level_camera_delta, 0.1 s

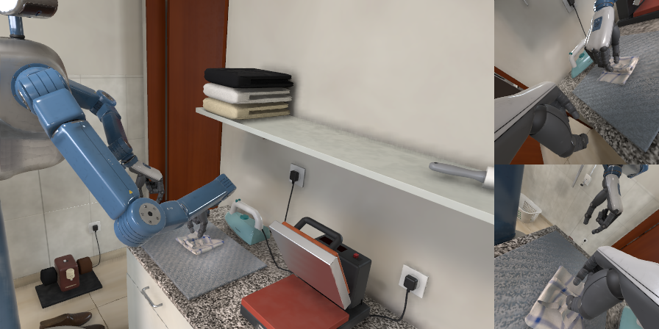R -160 796 1373, -1 100 1, -73 -1 68, 14, tips 21 41 176, 21 92 178, 9 62 105, -14 57 93, -30 55 84. L -393 738 1524, -1 100 0, -95 -1 -33, 24, tips 21 -35 177, 21 -98 178, 9 -62 105, -14 -57 93, -30 -56 84. Camera 862, 2 33 94, 100 -7 0

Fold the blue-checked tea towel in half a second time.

R496485505500500500501t500500500i500500500m500500500r500500499l501501499 L500500500500500500499t500501500i500500500m500500499r500500500l500500500
